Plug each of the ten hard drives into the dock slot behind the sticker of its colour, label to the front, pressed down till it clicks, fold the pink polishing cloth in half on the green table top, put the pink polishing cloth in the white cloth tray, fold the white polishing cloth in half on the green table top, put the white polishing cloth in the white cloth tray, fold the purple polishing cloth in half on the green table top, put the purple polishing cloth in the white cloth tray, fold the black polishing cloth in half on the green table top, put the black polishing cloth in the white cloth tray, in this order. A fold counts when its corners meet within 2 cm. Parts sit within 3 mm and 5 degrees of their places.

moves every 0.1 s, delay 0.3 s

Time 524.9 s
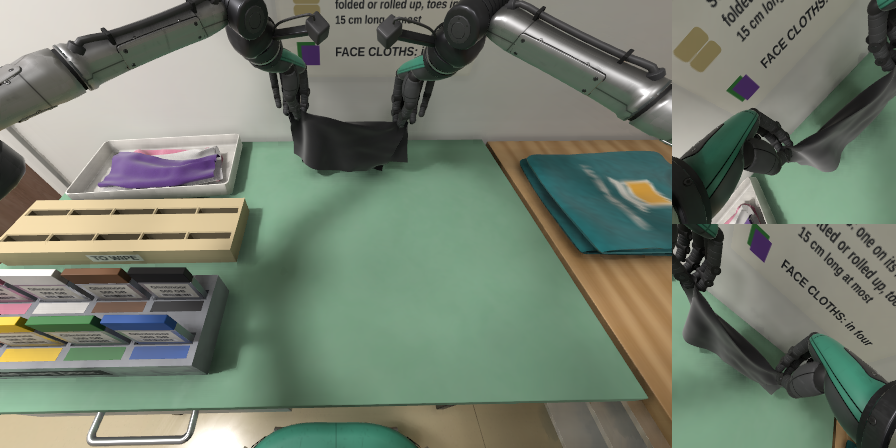C551 R536574371494600500486500599000t515544623i520557626m503556625r488550622l472552609e597540282 L486573378505600499472501404000t515457622i523444625m504446624r487449622l472447610e419533291 E500538

R501507485 L502508485
R501509485e510500492 L502508486
R502509486 L501509487
R502509486 L501509486
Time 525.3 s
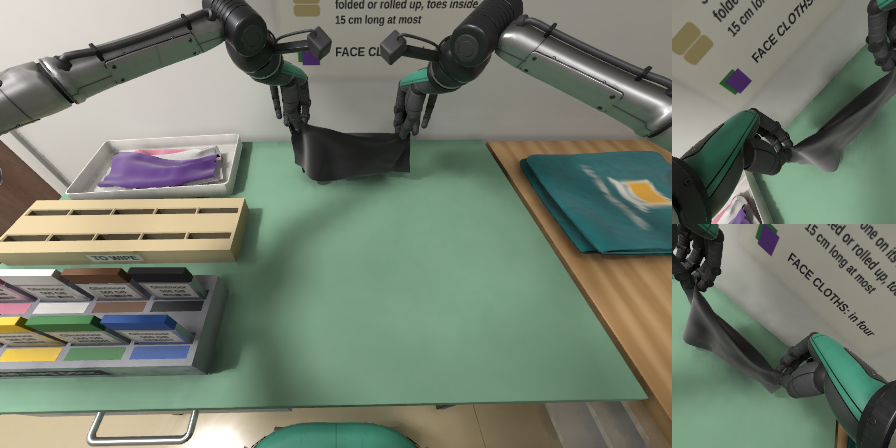C551 R536577364494600500487500599000t515544623i520557626m503556625r488550622l472552609e601542279 L486576371505600499472501404000t515457622i523444625m504446624r487449622l472447610e415534289 E500538

R502510486 L501510486
R501510487 L501510487
R501510489 L502510488
R500506493 L501507493e497499498
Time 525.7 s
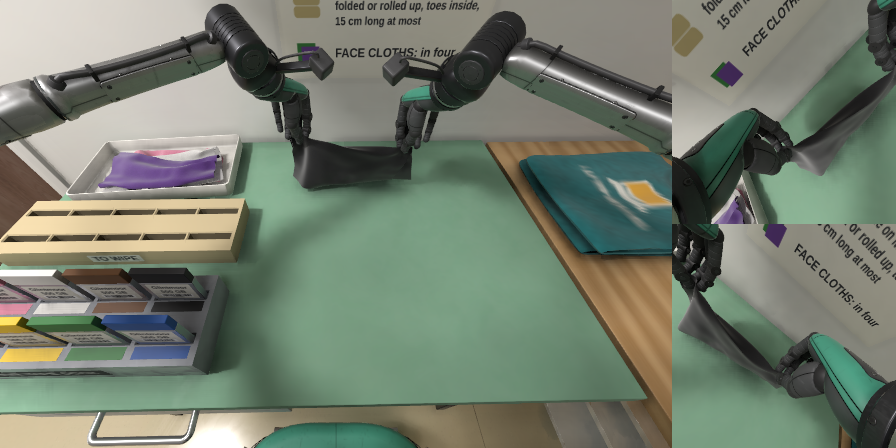C551 R537580359494600499487500599000t515544623i520557626m503556625r488550622l472552609e605543275 L486580366505600499472500404000t515457622i523444625m504446624r487449622l472447610e411536287 E500538

R500502497
R501500499
L500499499
hold
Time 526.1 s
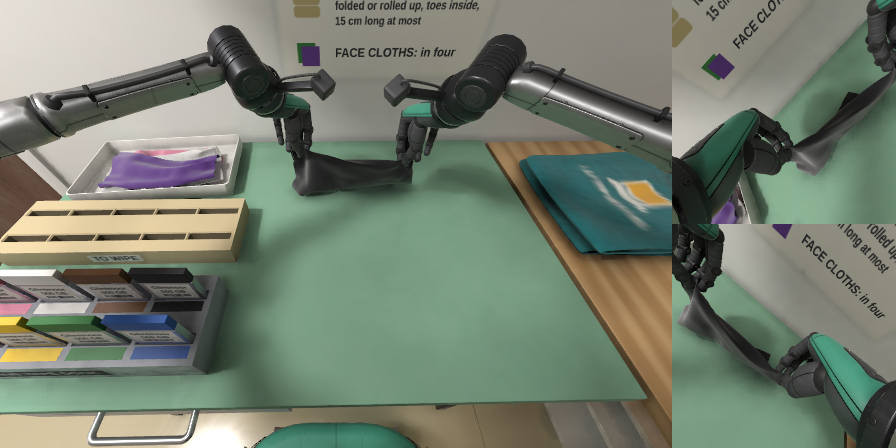C551 R537584355494600499487500599000t515544623i520557626m503556625r488550622l472552609e607544274 L487584362504600499472500404000t515457622i523444625m504446624r487449622l472447610e410536286 E500538

hold
hold
R500500498 L500497498
R501501496 L501495496
R502503492 L502492492
